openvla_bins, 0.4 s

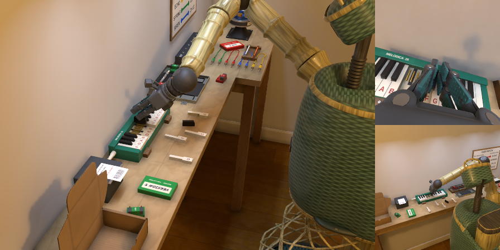R -176 -49 1688, -72 44 53, 28 -51 81, 10. Camera 973, 3 -84 -54

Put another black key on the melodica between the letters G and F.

129 133 132 128 128 128 16
